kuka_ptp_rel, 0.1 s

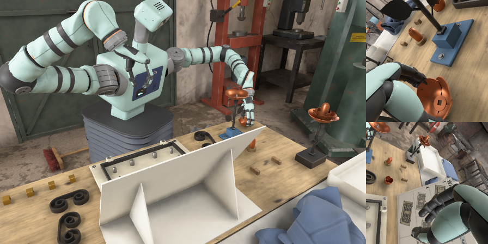R joints 135 115 -75 119 148 -102 47, 400 -322 332, 0 0 -100, 91 42 0, 18, tips 13 24 104, 18 54 106, 3 55 105. L joints 77 81 -67 111 100 -50 16, 543 216 25, 0 0 -100, -68 73 0, 59, tips 13 -4 104, 18 -76 105, 3 -76 105. Torso joints 138. Base. Camera 891 -830 576, -49 73 -47, 83 56 1

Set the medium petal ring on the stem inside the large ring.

R: GRIP(17.7)
L: GRIP(44.1)
